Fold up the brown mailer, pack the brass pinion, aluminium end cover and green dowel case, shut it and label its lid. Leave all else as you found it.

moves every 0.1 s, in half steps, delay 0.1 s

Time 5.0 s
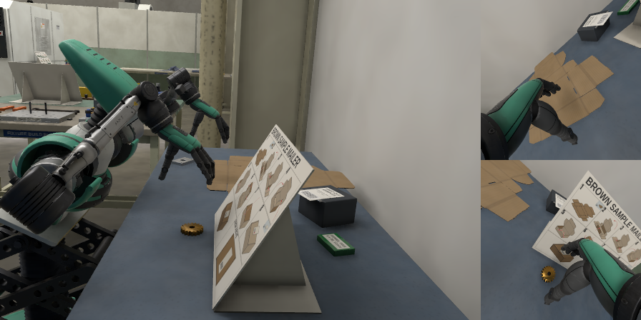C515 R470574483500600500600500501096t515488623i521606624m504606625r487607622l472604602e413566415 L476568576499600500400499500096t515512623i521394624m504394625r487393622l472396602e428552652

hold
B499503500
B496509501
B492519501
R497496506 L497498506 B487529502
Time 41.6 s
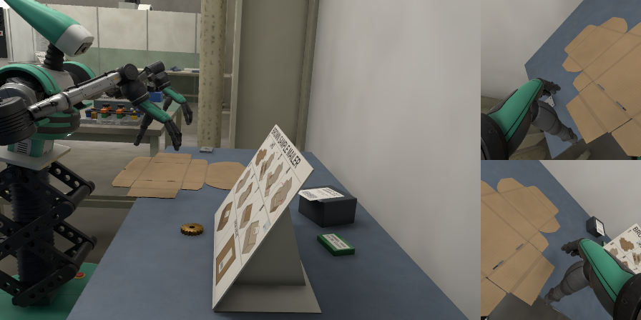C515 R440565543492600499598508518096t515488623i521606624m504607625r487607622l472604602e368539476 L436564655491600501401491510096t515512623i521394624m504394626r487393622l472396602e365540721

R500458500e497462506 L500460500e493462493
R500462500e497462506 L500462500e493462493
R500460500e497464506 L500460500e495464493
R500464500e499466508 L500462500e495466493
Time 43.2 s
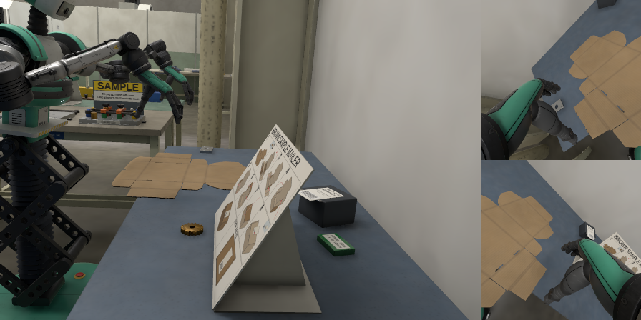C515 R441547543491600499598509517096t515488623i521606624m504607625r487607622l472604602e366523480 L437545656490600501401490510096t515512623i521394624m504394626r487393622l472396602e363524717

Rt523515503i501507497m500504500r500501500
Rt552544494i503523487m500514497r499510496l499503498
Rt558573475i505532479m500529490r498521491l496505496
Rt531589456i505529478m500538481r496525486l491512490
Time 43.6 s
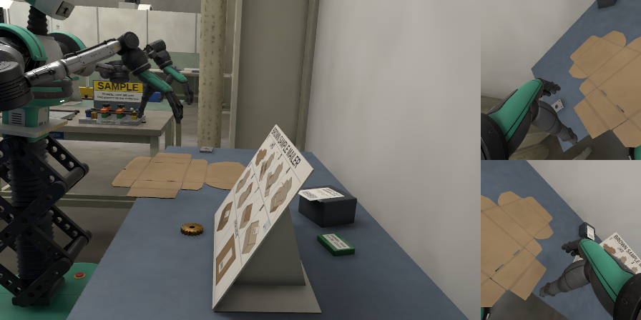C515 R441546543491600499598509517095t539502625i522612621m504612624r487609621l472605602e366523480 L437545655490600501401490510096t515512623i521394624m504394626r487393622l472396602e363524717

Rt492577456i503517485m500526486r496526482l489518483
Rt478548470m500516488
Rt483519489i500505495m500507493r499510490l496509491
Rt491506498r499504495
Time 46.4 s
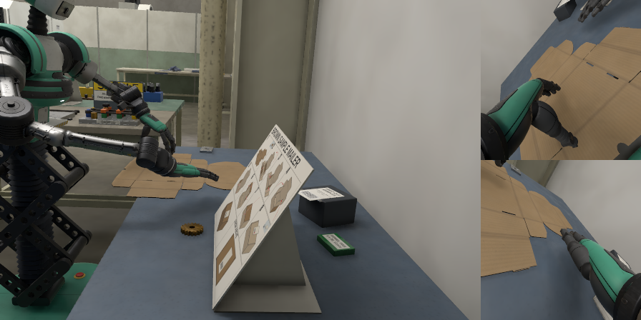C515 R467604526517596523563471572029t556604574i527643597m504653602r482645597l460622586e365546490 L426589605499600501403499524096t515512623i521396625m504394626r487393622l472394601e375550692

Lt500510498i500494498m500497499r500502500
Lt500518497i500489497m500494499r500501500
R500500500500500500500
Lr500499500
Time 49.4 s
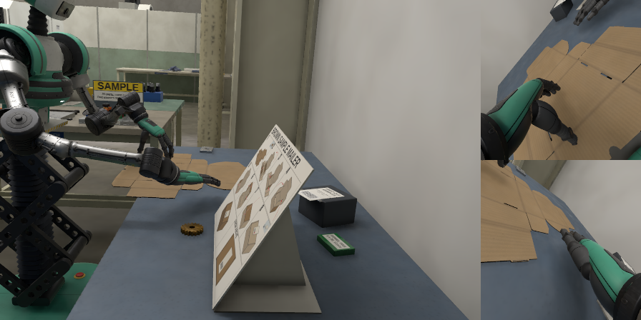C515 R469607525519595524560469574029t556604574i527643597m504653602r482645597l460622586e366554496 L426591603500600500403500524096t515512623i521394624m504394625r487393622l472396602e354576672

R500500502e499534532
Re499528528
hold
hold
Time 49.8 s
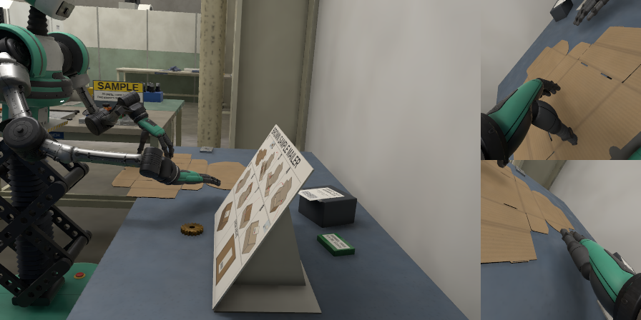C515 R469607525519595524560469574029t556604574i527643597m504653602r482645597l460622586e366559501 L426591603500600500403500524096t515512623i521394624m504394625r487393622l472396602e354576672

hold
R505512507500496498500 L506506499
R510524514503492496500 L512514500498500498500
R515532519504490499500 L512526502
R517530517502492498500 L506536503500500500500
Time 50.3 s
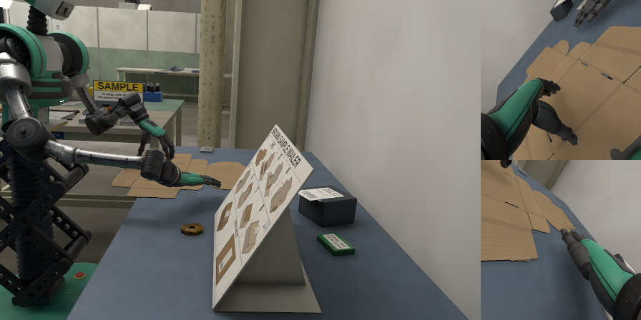C515 R470610527520595525557468575029t556604574i527643597m504653602r482645597l460622586e369560505 L427593603500600500403501524096t515512623i521394624m504394625r487393622l472396602e353576672

R516532515502492498500 L500542500
R512532514502492498500 L498540500
R508520512 L498526500
L498510500
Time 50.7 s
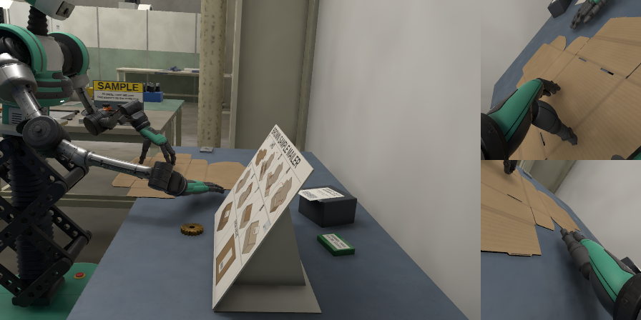C515 R473616530519594528553466578029t556604574i527643597m504653602r482645597l460622586e376558510 L427601603500600500403500524096t515512623i521394624m504394625r487393622l472396602e351577673

hold
hold
hold
hold
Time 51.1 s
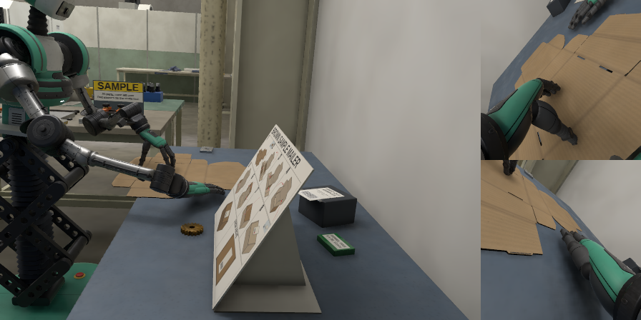C515 R473617530519594528553466578029t556604574i527643597m504653602r482645597l460622586e376558511 L427602603500600500403500524096t515512623i521394624m504394625r487393622l472396602e351577673

L498498502500500490500
L496498501500500478500
L492498501501500472500
L490498500501500472500
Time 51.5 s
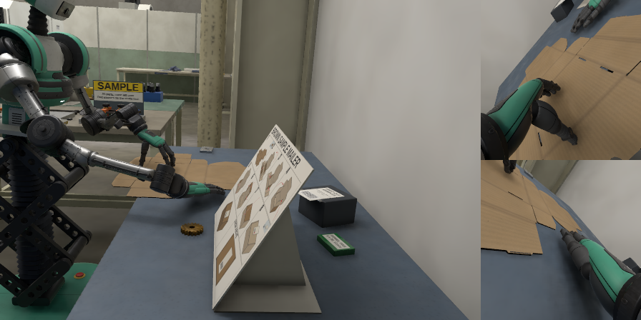C515 R473617530519594528553466578029t556604574i527643597m504653602r482645597l460622586e376558510 L427601603510600500403509524096t515512623i521394624m504394625r487393622l472396602e348577674

L490500498501502472500
L492502501501502472500
L492502501501500472500
R501498504 L492502501500500474500
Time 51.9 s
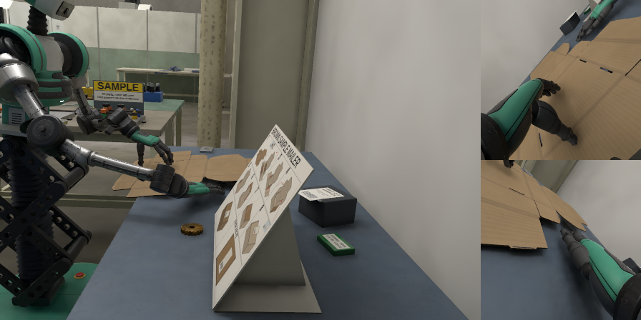C515 R473617530519594528553466578029t556604574i527643597m504653602r482645597l460622586e376558510 L426601603528596500407527525096t515513623i521394624m504394625r487393622l472396602e342578678

R510498528 L494502499499500482500
R519500556
R526500575 Lt501499500
R526500577
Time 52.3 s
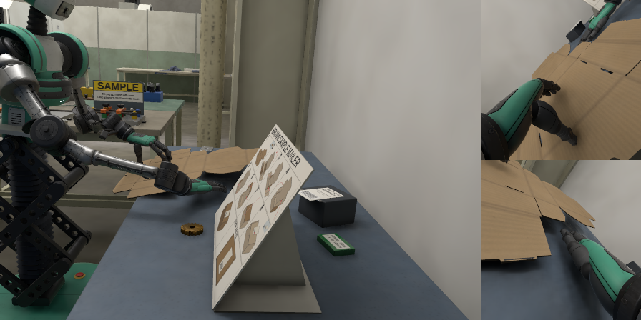C515 R475617537519594528553466578029t556604574i527643597m504653602r482645597l460622586e377558513 L426600603538593500410537524096t514513623i521394624m504394625r487393622l472396602e338578679

R526500577
R524498575500500498500
R524500575
R523500569 L502502500500500502500
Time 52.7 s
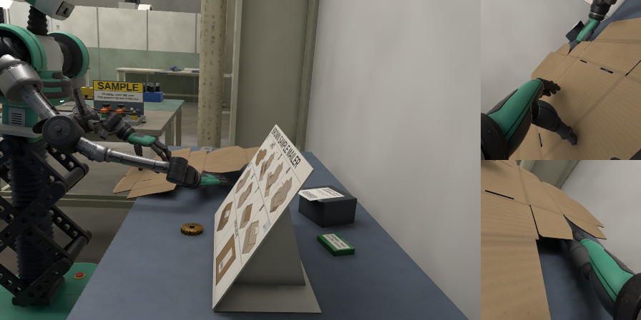C515 R481617555519594528552466578029t556604574i527643597m504653602r482645597l460622586e382559522 L426601603538593500410536524096t515512623i521394624m504394625r487393622l472396602e338578679

R514502547 L508502501500500514500
R505502519498500500500 L516500501500500526500t502499500
R500504502 L522498500501500533500t501501499
R500504500 L520498499500500535500t500501500
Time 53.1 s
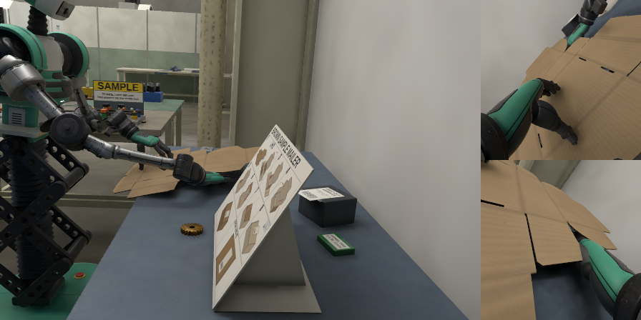C515 R483617561519594528552466578029t556604574i527643597m504653602r482645597l460622586e384558525 L427601603526596500406526525096t516512623i521394624m504394625r487393622l472396602e341578678

R500504502500500500500i500500499 L520500501500500535500e550492478
R500502502 L518504501499500532500t499500501m500499500e546490479
R500504502498500502500i500501499 L514510500500500526500
R502498502i500500501 L508518501499498518500
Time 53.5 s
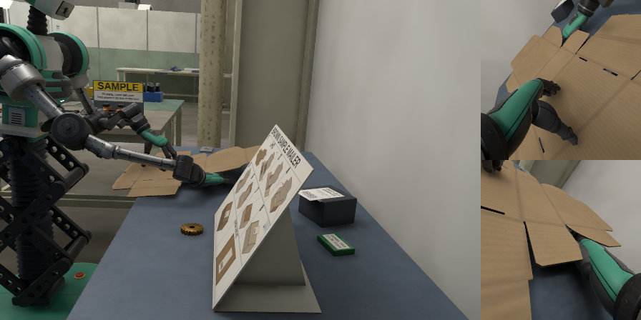C515 R482619561518594527553467578029t556604574i527643597m504653602r482645597l460622586e384557526 L430601603503600500403503525096t515512623i521394624m504397625r487393622l472396602e352576673

R508464503500492500500i500500501 L504518501500498510500m500495500
R514426502500482500500i499500500 L502514500501500506500
R513400504498474500500i500501498 Lm500495500
R505402509498470502500
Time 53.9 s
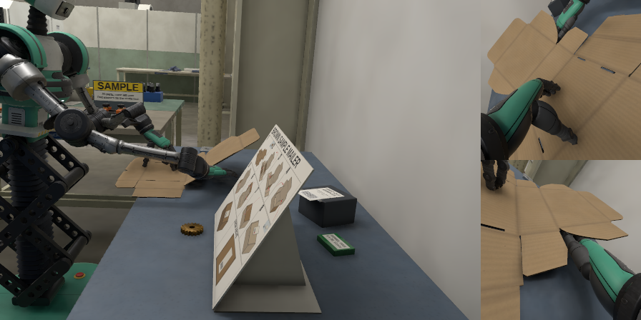C515 R484610561516595528546468582030t555604575i526643597m504653602r482645597l460622586e386555526 L431602603500600499403500524096t515512623i521394624m503395625r487393622l472396602e353576672

R496410513497468504500i500500499 Lm502496501
R487416516498466502500t501500499i500500501
R472426520498470502500 Lm503496501
R460432520498474502500t502500499e490502474
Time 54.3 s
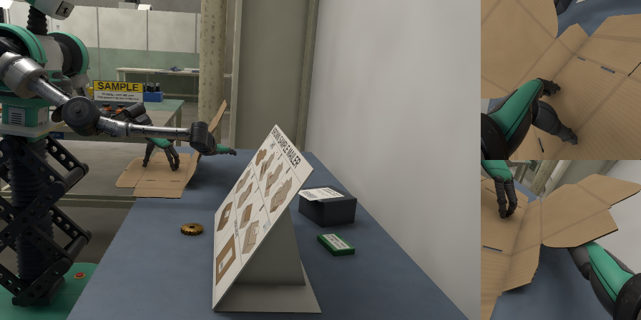C515 R482592564510595529527469591030t554604575i527644596m504653602r482645597l460622586e392546526 L431602603500600499403500524096t515512623i521394624m503394625r487393622l472396602e353576672

R450438520497478504500i500500499e483510467
R454448519500484502500i500501498
R488494508502498502500t503499499
R529542497502516500500i500501498 Lm502497500
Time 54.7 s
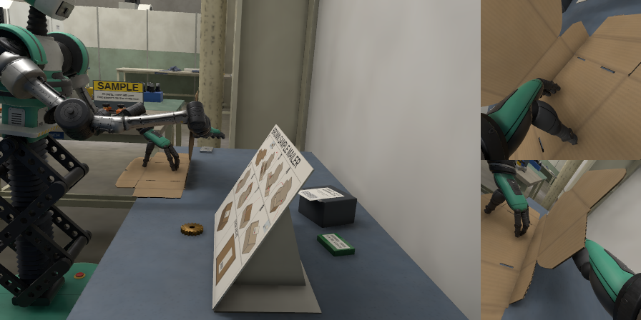C515 R473581568506596529515471594029t554605574i526643598m504653602r482645597l460622586e390548520 L431602603500600500403501524096t515512623i521394624m504393625r487393622l472396602e353576672

R554574491502526500500i500501498 Lm502498500
R554582491502530498500
R538592492504534499500 Lm502499500
R517604493503538496500
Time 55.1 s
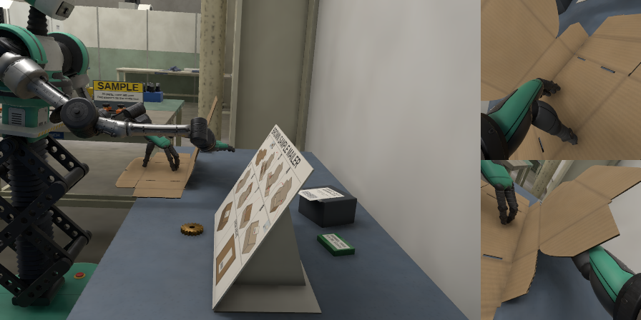C515 R483594567510595529531469590029t557604574i526641600m504653602r482645597l460622586e392547525 L431602603500600499403500524096t515512623i521394624m504393625r487393622l472396602e353576672

R500610486501536496500
R493602483501530496500 Lm502499501
R492570485500520498500
Rt500500501
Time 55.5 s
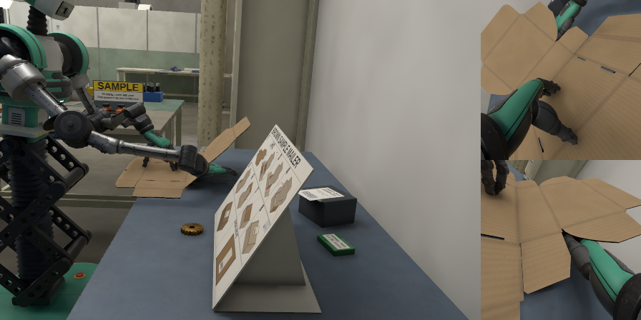C515 R483615564517595528551468580029t557604574i526641600m504653602r482645597l460622586e385557526 L431602603500600499403500524096t515512623i521394624m505393625r487393622l472396602e353576672

Rt499500501
R502502498
Lm500500501
hold
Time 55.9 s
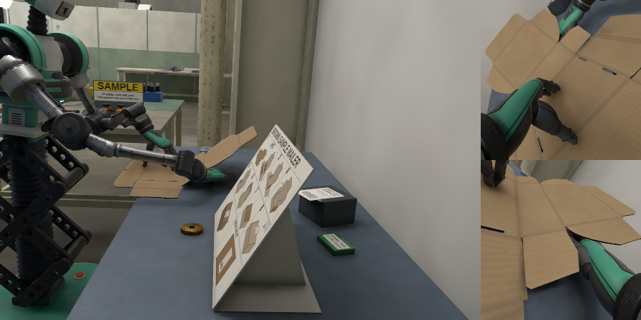C515 R483616564518595527552468579028t555604575i526641600m504653602r482645597l460622586e384558526 L431602603500600499403500524096t515512623i521394624m505393625r487393622l472396602e353576672

hold
L501486516502500502500t500496501i500504501m499506500r500505500l500503502
L504464535502502500500i500509502
L513462565500504500500r500505500l500503502
L515480590500510502500t500494501m500504500r500505500l500504502
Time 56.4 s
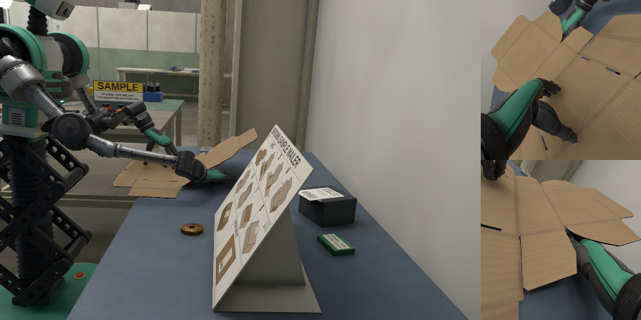C515 R483616564518595527552468579029t556604575i526641600m504653602r482645597l460622586e384558526 L431599606500600500403500525096t515509624i521398625m504397626r488397622l472398604e353576674

L517496604500512502500i500502500m500505500
L519500607500512500500t500493501i500502500m500501500r500503500
L519500605500512500500t500480502i500510501m500504500
L519498605502512502500t500496501i500502500m500501500
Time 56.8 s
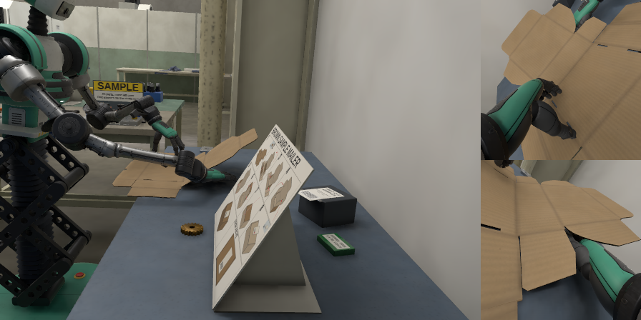C515 R483616564518595527552468579029t556604575i526641600m504653602r482645597l460622586e384558526 L435596625500600500405500532085t515503625i521404626m504402625r488402622l472404606e350571687

L517498604502512502500t500486501i500507501m500506500
L517500604500512502500t500511498i500494499m500500499
L517502602500512500500m500499500
L517504592500510500500
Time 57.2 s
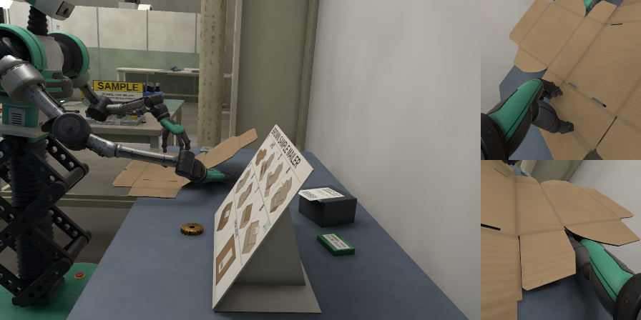C515 R483616564518595527552468579029t556604575i526641600m504653602r482645597l460622586e384558526 L438596645499600500408499540069t515492626i521409626m504406625r488402622l472404606e346564700

L509520558
L502534523
L498544502
L498540500
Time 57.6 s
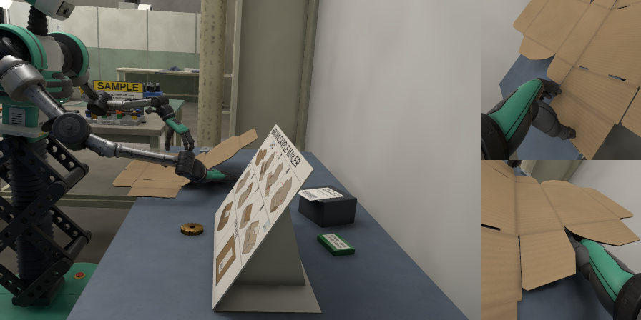C515 R483616564518595527552468579029t556604575i526641600m504653602r482645597l460622586e384558526 L440600658499600500410499544085t515503624i521404625m504403625r488402622l472404606e343561705

L496530499
L496528501
hold
Lm500498501
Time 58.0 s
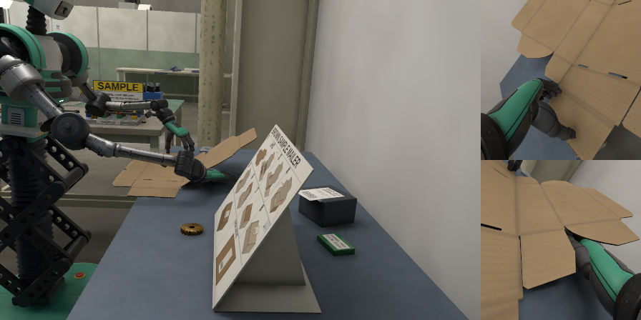C515 R482616563518595527552468579029t556604575i526641600m504653602r482645597l460622586e384558526 L441602658502600500410501544085t515504624i521403625m504405624r488402622l472404606e342561704

Lt500499500m500497502
hold
R509482510500496500500 Lt500498500m500496502
R519450521498488500500 L496528501501502506500
R520418528498478502500 L495530503t500498501m500495502
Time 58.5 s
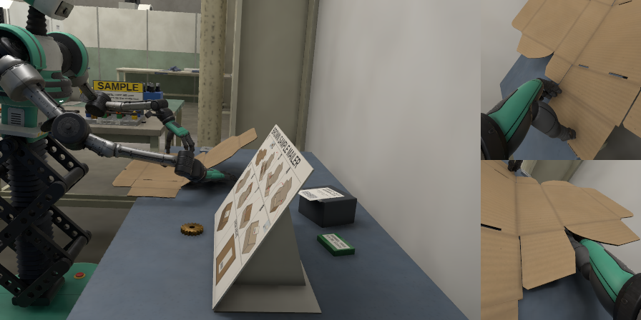C515 R483615564518595527551467580029t556604575i526641600m504653602r482645597l460622586e385557526 L441602658502600500410502544085t515504624i521404625m504405624r488402622l472404606e342561704

R511406522498470502500 L495530503501502506500
R495406515498466502500 L495530503t500497501m500494502
R483414515498464502500
R472420522497466504500 L495532503501502506500t499497500m499493502
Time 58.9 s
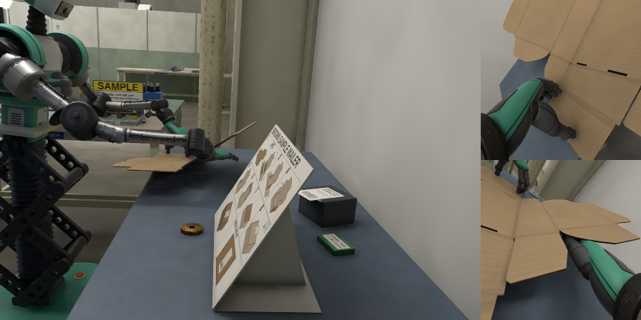C515 R483595569512595529533469589029t556604575i526641600m504653602r482645597l460622586e392548527 L441602658502600500411502545085t516504625i521403625m504405625r488402622l472403606e343561704

R465426527497470504500 L497532504
R453442529497472504500e495498481
R442468529498470502500t502500499e487510480 Lt498497501m499494502
R434492530496472501500 Lt498496501
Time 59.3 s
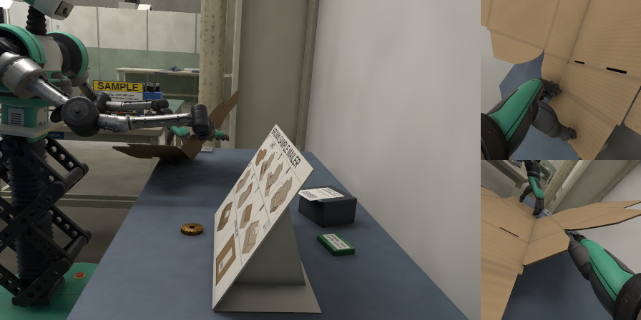C515 R474582573505596528514471595028t552605575i526641600m504653602r482645597l460622586e391547524 L441602658502600499411502546086t516504624i521403625m504404625r488402622l472403606e343561704

R430510533496474501500 Lm499493502
R432522531496478501500t507498499
R437538528496484501500t508498499
R452558520496490501500t508497499 Lt498495500m499492501
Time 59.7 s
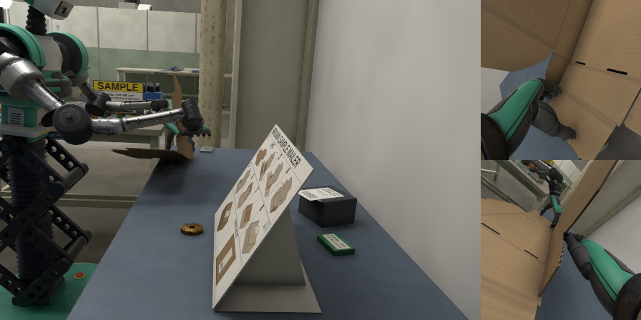C515 R460583579500597526498474596027t553605574i526641600m504653602r482645597l460622586e385554520 L441601658503600499411503546085t515504624i521403625m504404626r488402622l472403606e342561704

R469578515t506498500
R490592509496498501500 L497534504
R512598504t499500501
R520584501496500499500t500500501 Lt498496501
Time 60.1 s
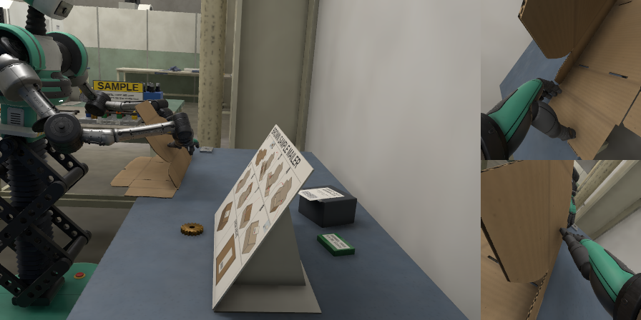C515 R454596581499597524495476597029t559603573i526641600m504653602r482645597l460622586e381559521 L441601658503600499411503546085t515503624i521403625m504403626r488402622l472403606e342561704

R510564502 Lm498494501
R498544500t502498501
R492542499t500498503
R494540501t499497505
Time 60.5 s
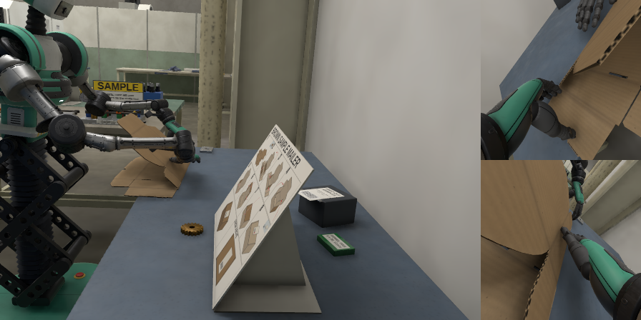C515 R455608581499597524495476597026t557606569i526641600m504653602r482645597l460622586e382560525 L441601658502600499411502546085t515503624i521403625m504403626r488402622l472403606e343561704

Rt500498505
Rt503495507 Lm499494500
Rt501494510
Rt502493511 Lm499494500
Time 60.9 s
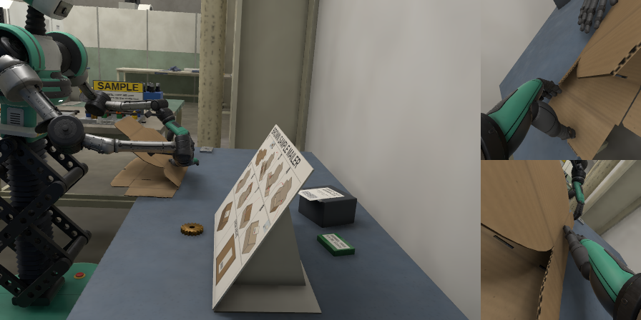C515 R454610581497596526496474596025t556608566i526641600m504653602r482645597l460622586e382560525 L441602658502600500411502546085t515503624i521403625m504403625r488402622l472403606e343561704

Rt498494512i501502497
R504518499t504491513i501503497
R506508499t500494511 Lm499495501
R511500498t500492512 Lt499497500
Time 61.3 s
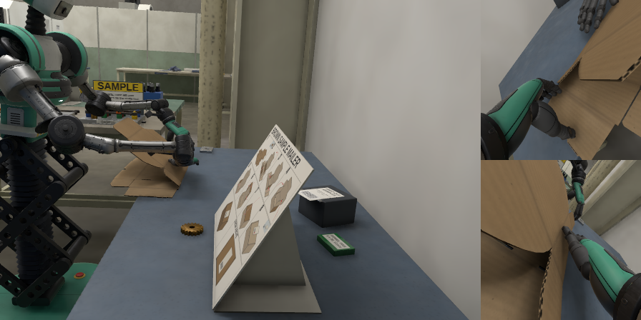C515 R454610581497596526496474596027t557606569i527641600m504653602r482645597l460622586e382560525 L441602658501600500411501546085t515502625i521403625m504402625r488402622l472403606e343561704

R512494498t500492511 Lt499498500m498496502
R514488498t498493510i500502497
R515486496t501493509
R511470494t498495508
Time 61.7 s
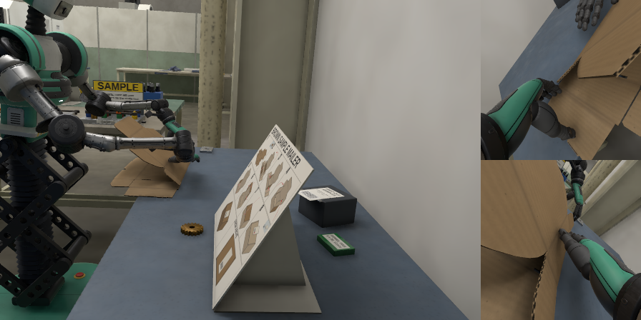C515 R455607581498597524495476597033t559601576i527643598m504653602r482645597l460622586e382559525 L441602658502600499411502546085t515503624i521403625m504402625r488402622l472403606e343561704

R508444489500502498500t498496506i500501498 Lm498496502
R519430483504504499500t496499503i500502497
R542434477506508499500t501500500 L497532504503500507500m498496501
R560462469506514501500t498503498i500503497
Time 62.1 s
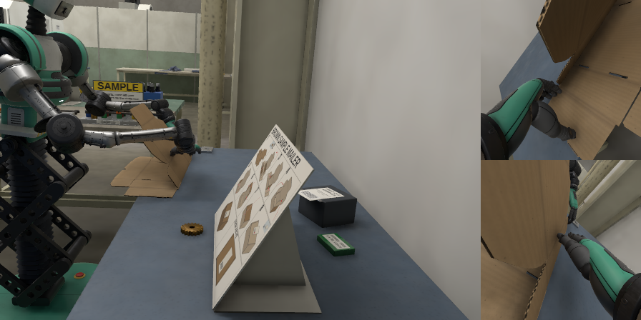C515 R456597579500597524497476597036t556596583i527641600m504653602r482645597l460622586e382558522 L441602658502600499411502546085t515504624i521403625m504403625r488402622l472403606e342561704

R561494460506520501500t501502498 Lt499497501
R555526452506526501500t498503497i500503497
R545546447504528499500t501502497i500502497
R530554442504532499500t500503496 Lt499496501
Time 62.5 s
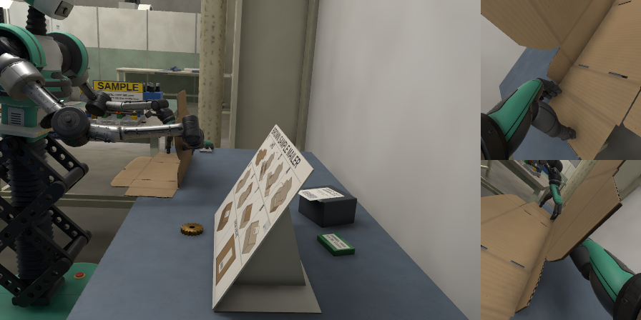C515 R468595570503596529511471595034t554600581i527644597m504653602r482645597l460622586e386553522 L441602658502600500411502546085t515504624i521403625m504403625r488402622l472403606e343561704

R509552435505536497500t501503495e454530458 Lm499495502
R489548429502538498500t501503495i501501498
R478540427502538498500t500502497
R471538428502540498500t501501499i500501498 Lt498496500
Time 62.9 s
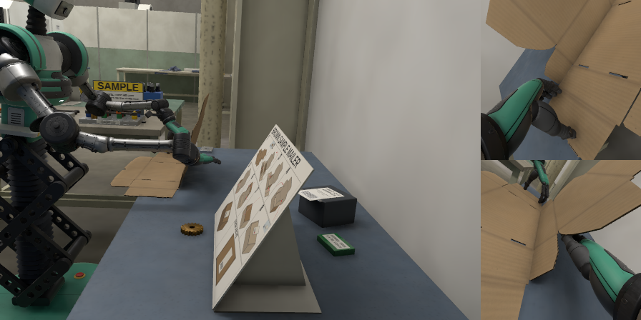C515 R469604557511595530534468589030t555603575i527642599m504653602r482645597l460622586e375560513 L441601658502600500411502546085t515504625i521403625m504403625r488402622l472403606e343561704

R469540428504540499500t499501500i500502497
R477532445502532498500t501500500 Lt499495501i500502501m499499501
R490518472t501500500 Lt500489501i500505501m500503500
Rt500499500 Lt500488502i500506501
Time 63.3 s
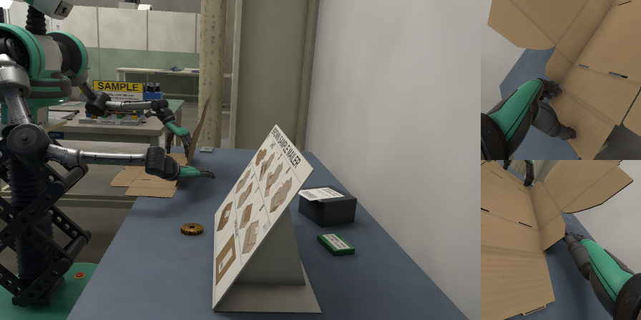C515 R464610544520594528554466577028t555604574i526641600m504653602r482645597l460622586e362565506 L441601658502600500411502546085t515503625i521404626m504403625r488402622l472403606e343561704

Rt499500500 Lt500486501i500506500m500504500
Rt501500500 Lt500487501i500505500
R504502503500500500500t500501500 L495532503t500488501i500504500
Rt501500500 Lt500490501i500503501m500502501
